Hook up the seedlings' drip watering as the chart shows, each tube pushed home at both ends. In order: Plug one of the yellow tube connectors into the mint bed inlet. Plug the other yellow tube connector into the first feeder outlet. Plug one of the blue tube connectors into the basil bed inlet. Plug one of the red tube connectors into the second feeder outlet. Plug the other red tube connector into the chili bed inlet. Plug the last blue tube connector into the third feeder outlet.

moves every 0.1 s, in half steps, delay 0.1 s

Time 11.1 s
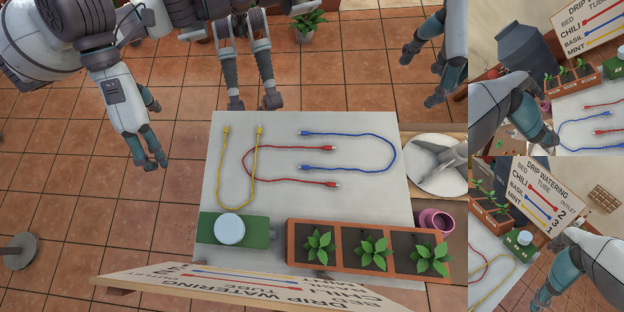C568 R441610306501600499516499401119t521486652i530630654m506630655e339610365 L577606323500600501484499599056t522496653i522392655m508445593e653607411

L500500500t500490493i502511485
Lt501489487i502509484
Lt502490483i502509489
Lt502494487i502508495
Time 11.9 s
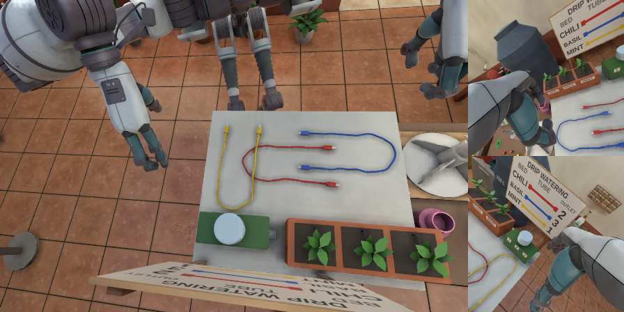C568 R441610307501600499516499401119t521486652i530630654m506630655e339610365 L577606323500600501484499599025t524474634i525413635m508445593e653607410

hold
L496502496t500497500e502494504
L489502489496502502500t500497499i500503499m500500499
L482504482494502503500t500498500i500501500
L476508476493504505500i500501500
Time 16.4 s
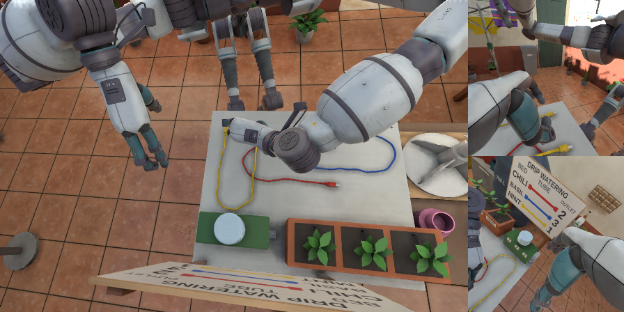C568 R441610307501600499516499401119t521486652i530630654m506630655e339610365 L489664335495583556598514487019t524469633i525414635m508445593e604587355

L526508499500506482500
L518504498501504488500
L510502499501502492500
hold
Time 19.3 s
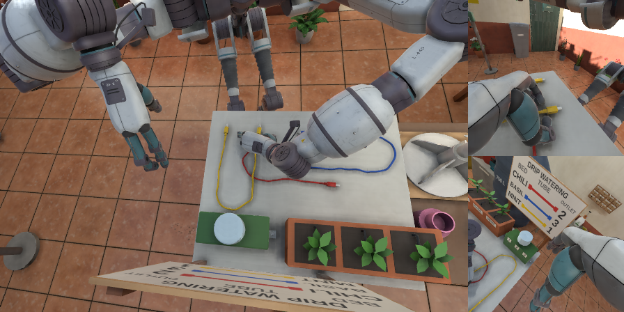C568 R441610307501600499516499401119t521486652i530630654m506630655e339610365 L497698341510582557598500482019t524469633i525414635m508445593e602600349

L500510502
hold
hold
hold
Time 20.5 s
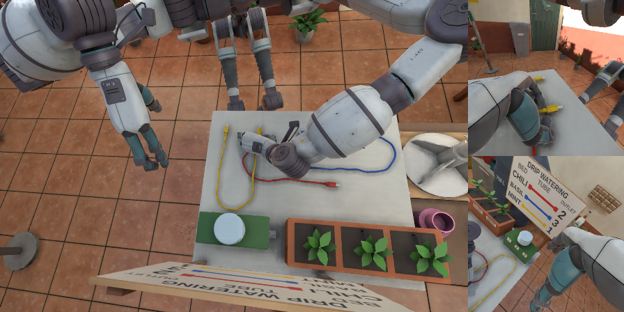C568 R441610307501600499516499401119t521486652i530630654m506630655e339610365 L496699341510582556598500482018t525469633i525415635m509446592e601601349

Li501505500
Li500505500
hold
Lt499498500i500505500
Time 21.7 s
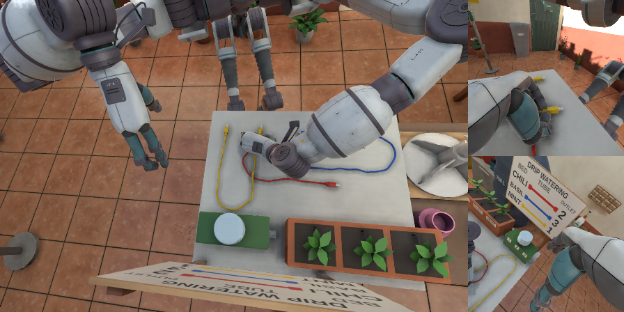C568 R441610307501600499516499401119t521486652i530630654m506630655e339610365 L496699341510582556598500482001t525460633i527430636m508446593e602601349

Li501506498m500500496
Lt500495498
Lt500494498i501506497m500500496
L500502502t499493498i501507497m500500496
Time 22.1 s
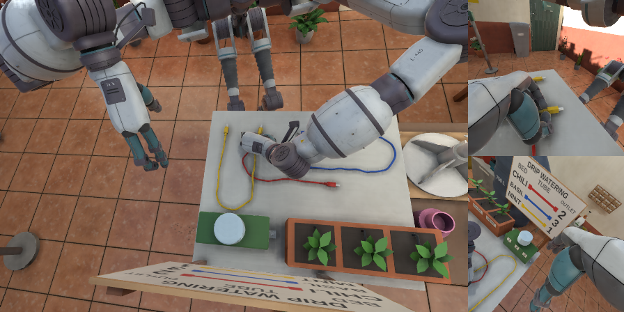C568 R441610307501600499516499401119t521486652i530630654m506630655e339610365 L496699341510582556598500482001t525460633i527431636m508446589e601601349

Lt499493497m500500496
hold
L500504502t500491497i502508496m500500496
hold
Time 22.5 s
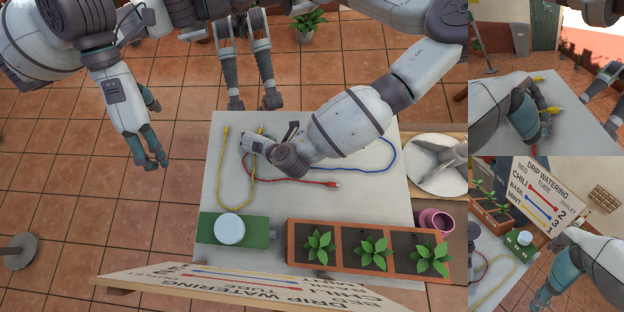C568 R441610307501600499516499401119t521486652i530630654m506630655e339610365 L496699341510582556598500482001t525460633i527431636m508446585e601601349

Lt500490496i502509495m500499497
hold
Li501510494m500499498
hold
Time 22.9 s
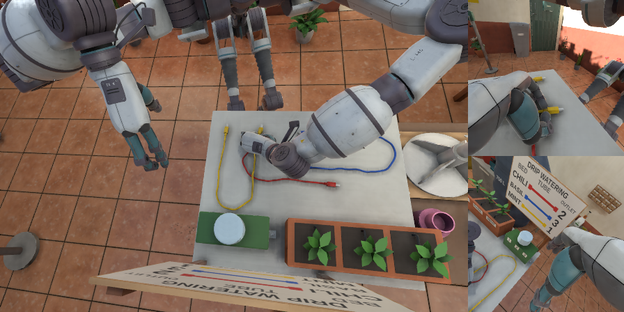C568 R441610307501600499516499401119t521486652i530630654m506630655e339610365 L496699341510582556598500482001t525460633i528431636m508445581e601601349

hold
Lm500500498
hold
L500502502
L500496502
L500486500
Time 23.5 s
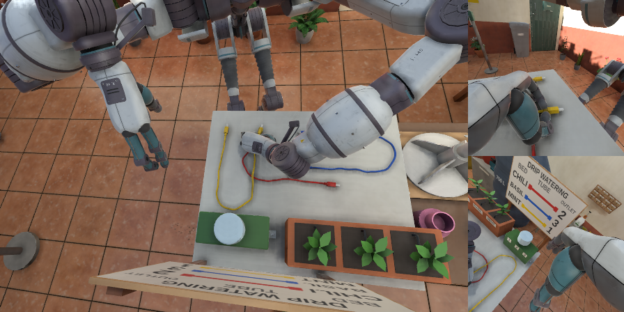C568 R441610307501600499516499401119t521486652i530630654m506630655e339610365 L496699342510582556598500482001t525460633i527431636m508444578e601601349

L500472500t501491496i502509495
L500464500t500494497i501506497
L500468502t500495498i501505498
L500478500
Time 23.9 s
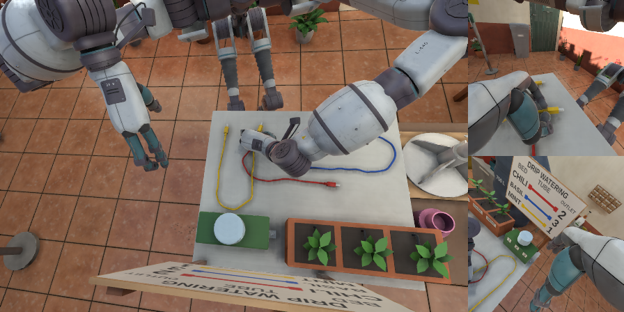C568 R441610307501600499516499401119t521486652i530630654m506630655e339610365 L496693341510582556598500482001t524459634i527431636m508444578e602598350

L500490500
Li501505497
hold
hold
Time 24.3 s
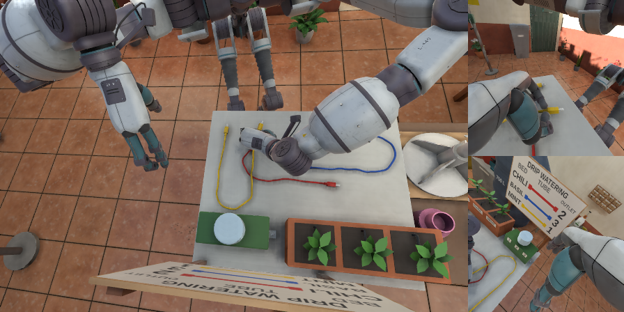C568 R441610307501600499516499401119t521486652i530630654m506630655e339610365 L496691342510582556598500482001t524460634i527431636m508444578e603597351

L500498498498504500500
L503496494496510500500
L505490488492518499500
L510488483488524499500
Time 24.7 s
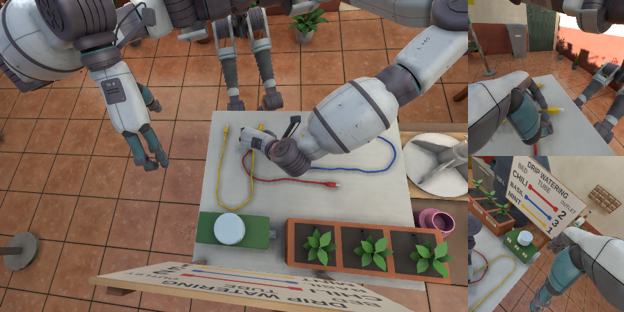C568 R441610307501600499516499401119t521486652i530630654m506630655e339610365 L497691341513583554597500478001t524460634i527431636m508444578e602596350

L512484479486530497500t501494497e469472491
L514482479486534497500t501495498e465468491
L514482479484536496500t501494497e465472491
L514484477484536498500i501506497
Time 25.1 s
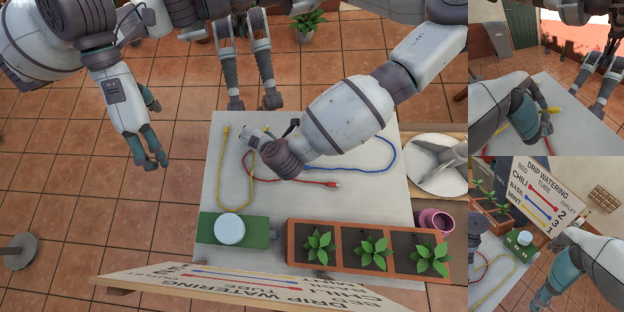C568 R441610307500600499516499401119t521486652i530630654m506630655e339610365 L500688336524588542590496457001t525460634i527432636m508444578e596592348

L514484477484536496500t500493497i501506497
L514482477484536496500t500492497i501508497
L514486479484536496500t500491496i501508496
L514488479484538494500t501490496i502509495
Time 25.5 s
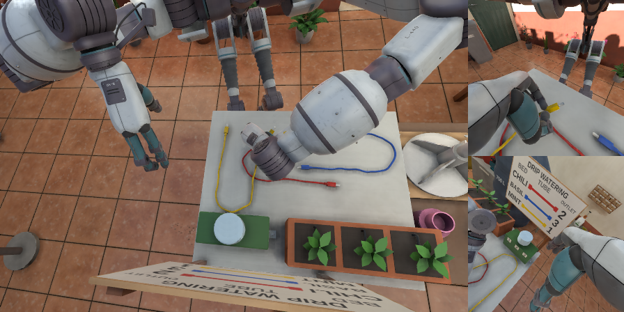C568 R441610307500600499516499401119t521486652i530630654m506630655e339610365 L504685331533591524577489437000t525457633i528434635m508444578e591588347

L516492477487538493500i502508496
L516494477487536493500t500494498i501506497m500500501
L516498477487536493500t500497499i500503499m500500503
L516498477487536491500i500504498m500501505e478492494
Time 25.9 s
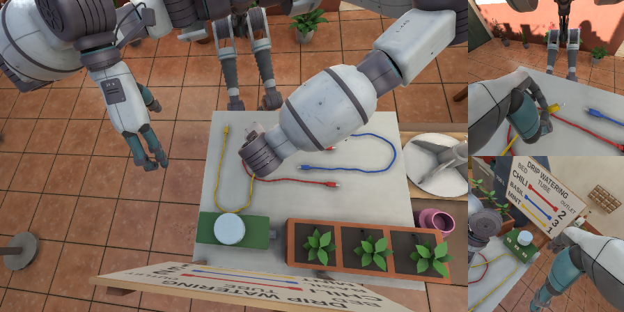C568 R441610307501600499516499401119t521486652i530630654m506630655e339610365 L507683325541591506557479421000t524456633i528434635m508445579e586584346

L516498477487536491500t500496499m500501505e485508490
L516500477487536491500e487506493
L516502477489536491500m500500503
L516502477491536489500
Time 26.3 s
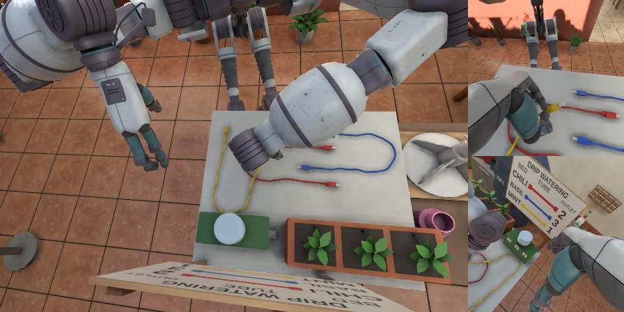C568 R441610307501600499516499401119t521486652i530630654m506630655e339610365 L511683320545588486534469411000t524457633i528434636m508446584e583584345

L516500479491536487500
L516502479493538487500
L516500477493538487500
L518502476495536487500e488502495
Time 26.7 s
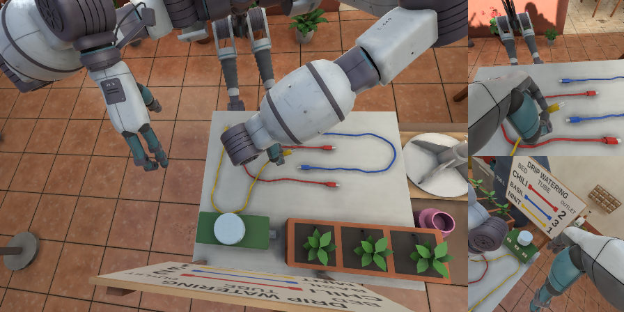C568 R441610307501600499516499401119t521486652i530630654m506630655e339610365 L515683314546584470507463407000t524456634i528434636m508446586e579582345

L518502476495536487500e501518492
L518504478497536488500e503514494
L518502478497538488500e494502497
L518500478497538488500e492492501
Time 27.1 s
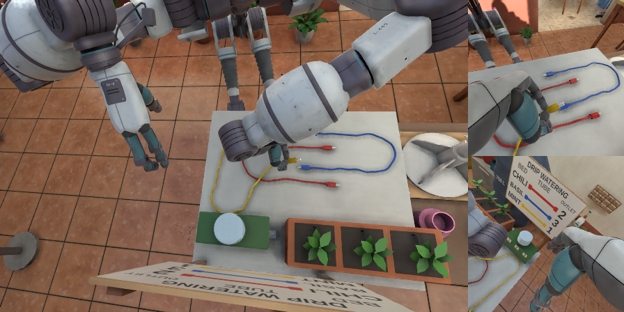C568 R441610306500600499516499401119t521486652i530630654m506630655e339610365 L519683309543579457480461410000t524456634i528434636m508446586e578584343

L518500478499538488500
L518502478503536488500
L518502478505536486500
L518502478503536486500
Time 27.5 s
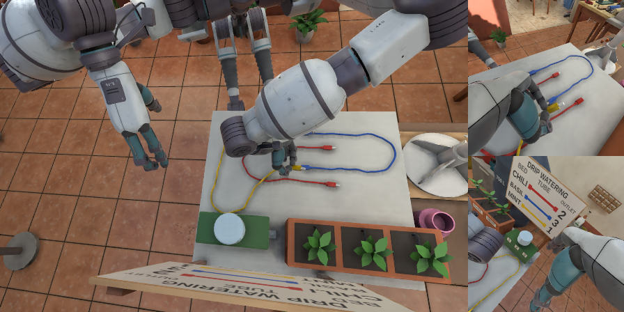C568 R441610307501600499516499401119t521486652i530630654m506630655e339610365 L522683303536577447454465418000t524456634i528434636m508446586e577582344

L518500478503538488500
L520500478505538488500
L520500478507536489500e505488507
L518500478507536491500e507486509
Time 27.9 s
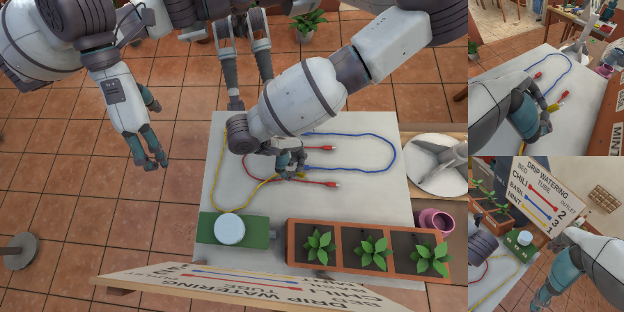C568 R441610307501600499516499401119t521486652i530630654m506630655e339610365 L526684298527577442431473433000t524456634i528434636m508446586e578581345

L518500478509536491500e513484511
L520500478511536493500e521492512
L520500476511536493500m500500501e535510509
L520500476511536493500e547524509
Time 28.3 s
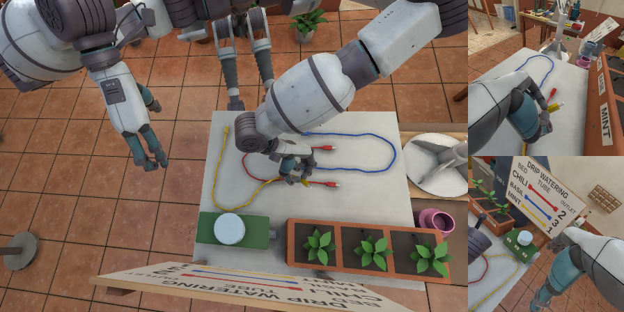C568 R441610307501600499516499401119t521486652i530630654m506630655e339610365 L529684293516580442415482451000t524456634i528434636m508446586e580578347

L520502476511536493500e543518510
L518500476511536493500t501495498i501505498e535506513
L515504471511536493500m500500499e537514512
L511508467513536493500t501494497i501506497m500500498e541528508
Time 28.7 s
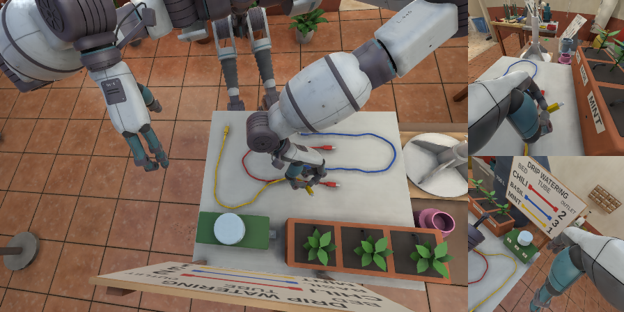C568 R441610307501600499516499401119t521486652i530630654m506630655e339610365 L533684288505585447403490476000t524456634i528434636m508446586e591582349

L508514461511532495500t501493497i501507496e530528503
L502516458508526497500
L499516468506518499500t501492497i502508496m500500498
L498508482504510500500
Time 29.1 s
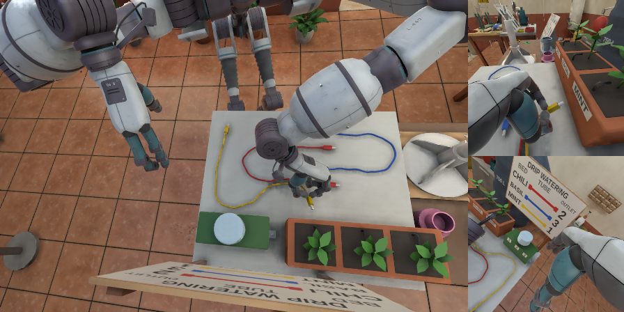C568 R441610307500600499516499401119t521486652i530630654m506630655e339610365 L534687281498588453400494493000t524456634i528434636m509446585e594586349

L499502492t501491496i502509495m500499497
Lt501492496i501508495m500499497
Lt500494497i500506496m500499497
Lm500500497
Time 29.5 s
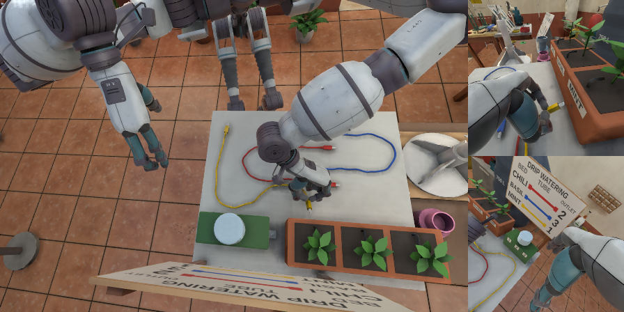C568 R441610307501600499516499401119t521486652i530630654m506630655e339610365 L533688279496589454400494496000t524456634i528434636m509445581e595587349

L500500500500502500500m500500498
L500500498504502500500
L500500498508502499500
L502500496518504498500
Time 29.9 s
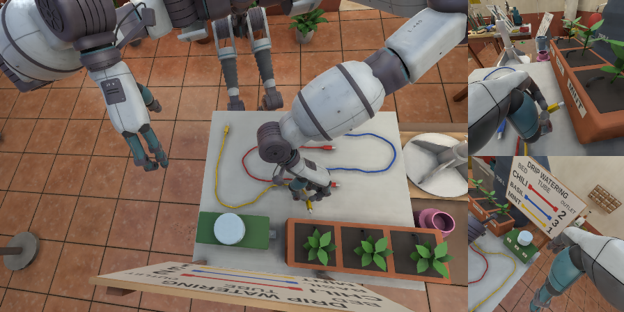C568 R441610307501600499516499401119t521486652i530630654m506630655e339610365 L533688279496590456400494497000t524456634i528434636m509444579e595587349

L503500494526506497500
L505500490533506495500
L503500490535506495500
L503500488532506497500
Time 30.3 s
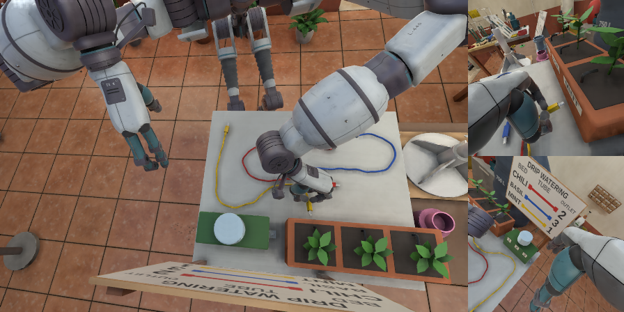C568 R441610307500600499516499401119t521486652i530630654m506630655e339610365 L534688279497597474400497499000t524456634i528434636m509444579e593587349

L503500488528506497500t501494497
L501502490518504498500t501493497i502507496
L501500492t501494497i501506496
L500500496t501493497i502507496
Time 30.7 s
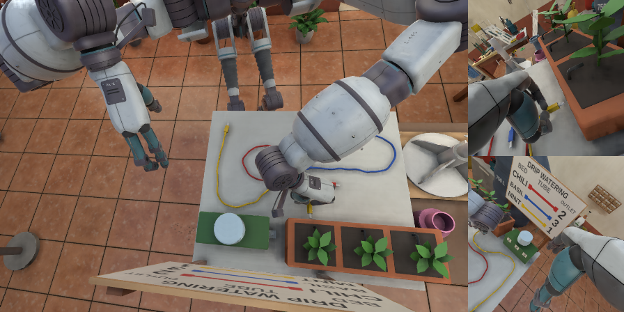C568 R441610306500600499516499401119t521486652i530630654m506630655e339610365 L534689277498600491400498502000t524456634i528434636m509444579e590589346

Lt501494498i501506497
hold
hold
hold
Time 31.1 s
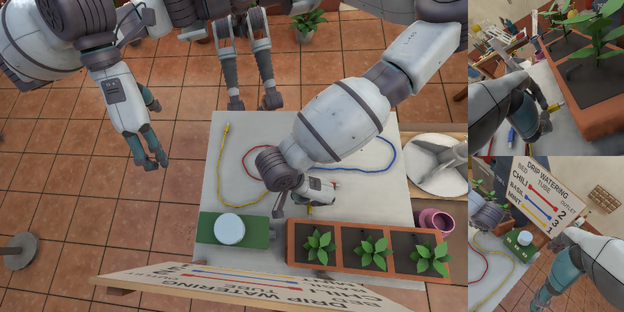C568 R441610307501600499516499401119t521486652i530630654m506630655e339610365 L534689277498600491400498502000t524456634i528434636m509444579e590589346

L500500498
L502500496
L501500494
L501500494
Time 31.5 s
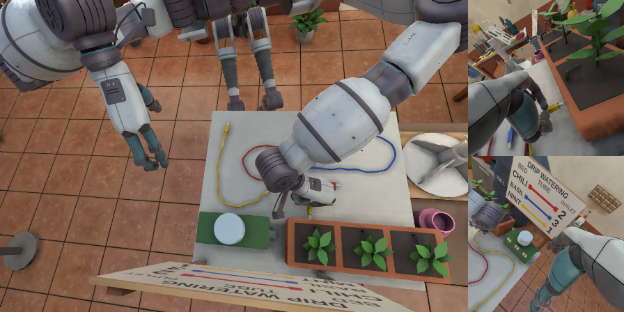C568 R441610307501600499516499401119t521486652i530630654m506630655e339610365 L535689277498600491400498502000t524456634i528434637m509444579e590589346

L499500494
L499500492
L499498492
L499496492
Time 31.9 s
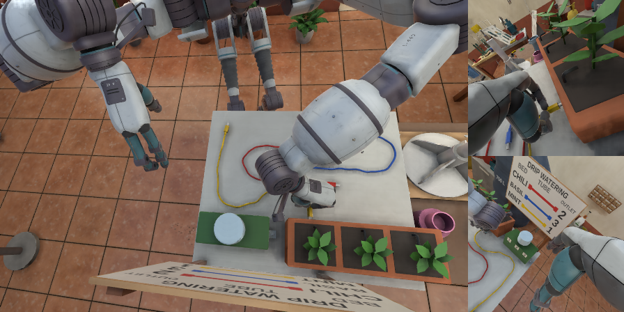C568 R441610307501600499516499401119t521486652i530630654m506630655e339610365 L534689275498600491400498502000t524456634i528434637m509444579e589589346

hold
Lt501494497i501507496
Lt501493496
Lt501492496i501508495
L500498498t501489494i501511493
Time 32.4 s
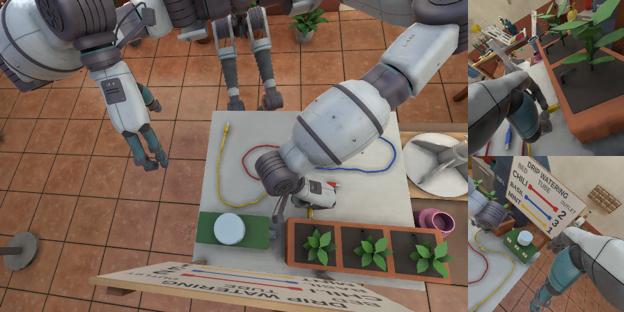C568 R441610307501600499516499401119t521486652i530630654m506630655e339610365 L534688275498600491400498502000t524456634i528434637m509444579e589589345

L501498494t503483491i503516489m500500501
L499496490t503480489i504519487
L499496488t504479488i505520486
L499498486t504478487i505521484m500500499e490496497
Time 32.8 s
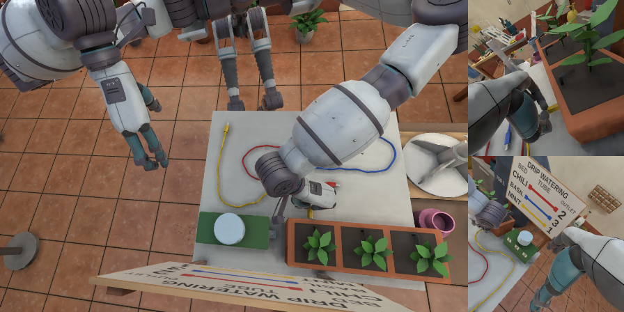C568 R441610307501600499516499401119t521486652i530630654m506630655e339610365 L534688274498600491400498502000t523456634i528434637m509445580e589590345

L499500486
L500500484
L500500484
L500500484
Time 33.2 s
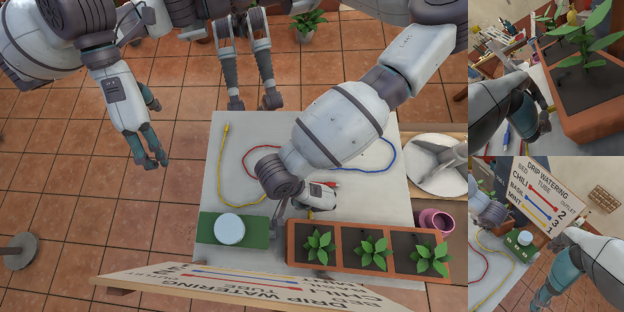C568 R441610307501600499516499401119t521486652i530630654m506630655e339610365 L534688272498600491400498502000t523455633i527434637m509445579e587589345

hold
hold
hold
L501500494
L500500496
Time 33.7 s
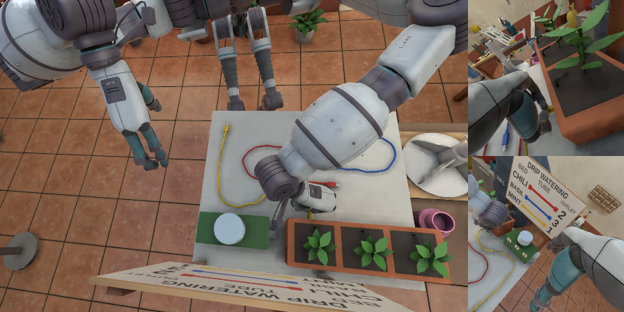C568 R441610307501600499516499401119t521486652i530630654m506630655e339610365 L534688272498600491400498502000t523455633i527434637m509445579e587589345

L500500502
L502500504
L501502506t504480489i505520486
Lt503484492i504517489m500499499
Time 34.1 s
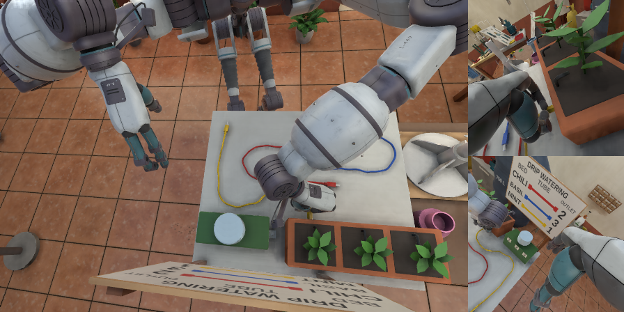C568 R441610306501600499516499401119t521486652i530630654m506630655e339610365 L534688272498600491400498502000t523455633i528434637m509445578e587589345

Lt502485493i503515490
Lt503483491i504517488
hold
L500500500t502489494i502510492m500501504
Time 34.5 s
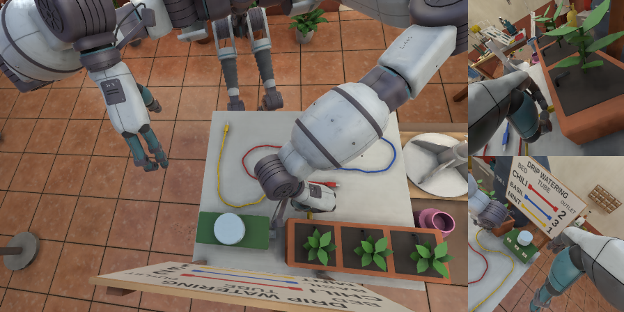C568 R441610306501600499516499401119t521486652i530630654m506630655e339610365 L534688272498600491400498502000t524455634i528434637m509444578e587589345

L500500500t501501499i500495497m500501507
Lt500509500i498485499m500502512
L500498500t500511500i498484499m500499509
R493500493 L502494504t500511501i498487501m500500507
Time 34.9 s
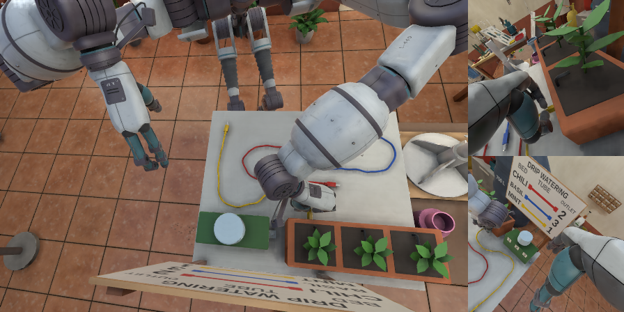C568 R441610307501600499516499401119t521486652i530630654m506630655e339610365 L534688272498600491400498502003t524459633i527426635m509446587e587589345

R483500484 L503484512500498500500t500504500i499496500m500500504
R467500469 L504468524498496500500m500501503
R454500457 L502452536496490502500
R447500451 L499450548492480501500
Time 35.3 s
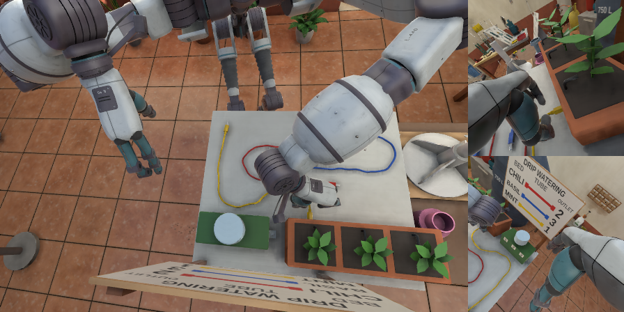C568 R436610302500600500516499401119t521486652i530630654m506630655e338611366 L534683275498599490400498500013t524466633i526418635m509446593e589587346

R448500453 L497454554490468503500e512466521
R459502464 L489468551488464503500
R474502475 L480480542488462503500
R489500489 L469494533490462503500
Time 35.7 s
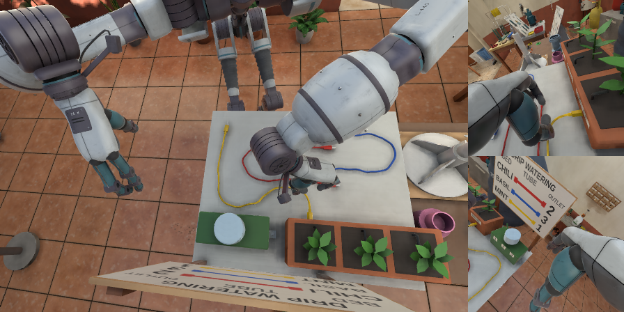C568 R427610294501600500516500401119t521486652i530630654m506630655e336614369 L533675285499598480402495479013t524465633i526418635m509446593e592581351

R496500496 L465500529489460505500
L463502527489460505500
L463502527490462503500
L461504526492462503500e469498487
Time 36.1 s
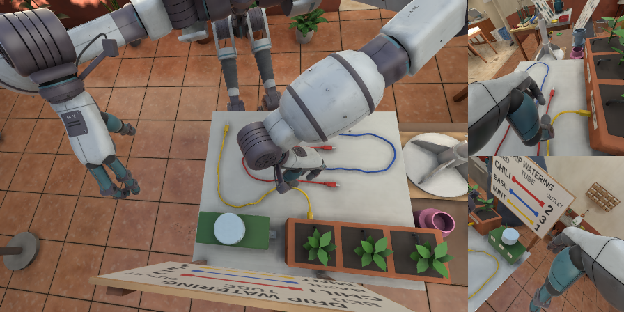C568 R426610293501600499516499401119t521486652i530630654m506630655e335614370 L526674291503596472412489454013t524465633i526418635m509446593e588581349

L461504526491462505500
L463502525491462505500
R500500500 L463502527494462503500
L463500527494460503500
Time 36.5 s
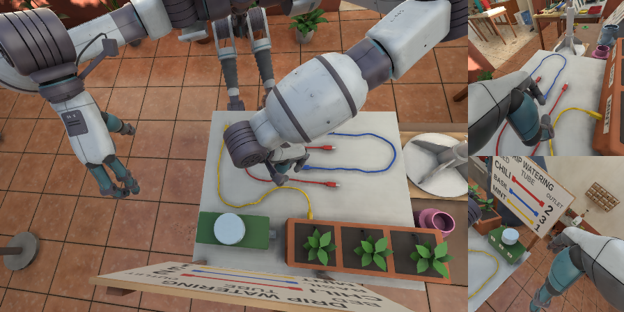C568 R426610293501600499516499401119t521486652i530630654m506630655e335614370 L519675296510594466428483433013t524465633i526418635m509446593e582581346

L461502526496460504500
L463502527496460504500
L463502525498460504500e479502492
L463500525497462506500e480498494
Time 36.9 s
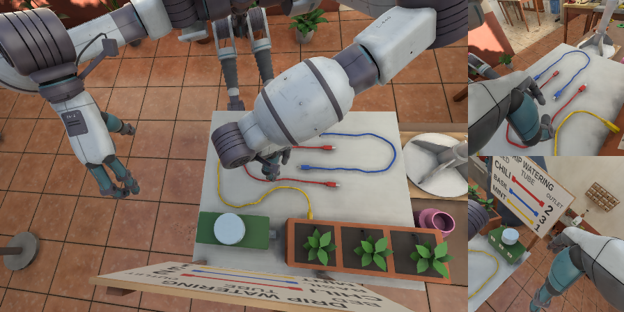C568 R426610293501600499516499401119t521486652i530630654m506630655e335614370 L512675302518592466450479416013t524465633i526418635m509446593e577582344

L461500526497462506500
L463500527498460504500
L463502525500460504500
L463502525504460502500
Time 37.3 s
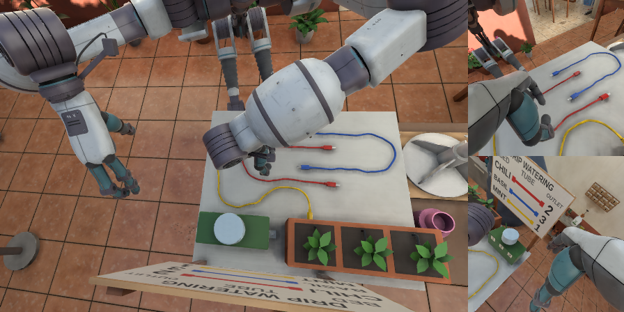C568 R426610293501600499516499401119t521486652i530630654m506630655e335614370 L504675307525592470476476406013t524465633i526418635m509446593e573582343

L463502525506460503500
L463502525506460503500
L463502525506462503500e490502497
L463502527506462503500
